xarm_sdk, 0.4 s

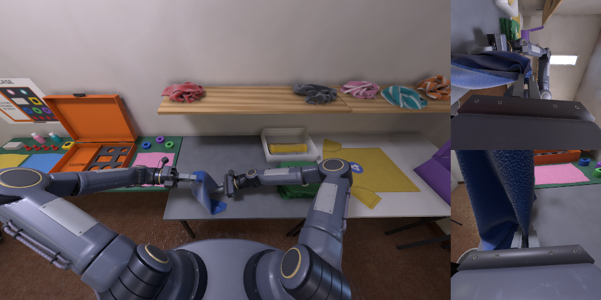R 422 61 50, -3 88 -47, 100 4 1, 9. L 389 135 216, -1 -99 -10, -9 -10 99, 8. Base. Head 0 48. Camera 52 1 774, 67 0 -74, 0 -100 0
right.set_servo_cartesian([422.3, 61.1, 50.0, 179.3, -62.0, 92.7])
right.set_gripper_position(66)
left.set_servo_cartesian([389.5, 135.0, 216.0, 95.8, -5.0, -1.0])
left.set_gripper_position(62)
base.move(0.0, 0.0, 0.0)
head.move(0.1, 47.9)

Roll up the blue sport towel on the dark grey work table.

right.set_servo_cartesian([419.3, 35.9, 59.1, 179.2, -55.5, 92.3])
right.set_gripper_position(48)
left.set_servo_cartesian([389.5, 135.0, 216.1, 95.8, -4.9, -1.0])
left.set_gripper_position(39)
base.move(0.2, -0.1, 0.0)
head.move(0.3, 47.9)
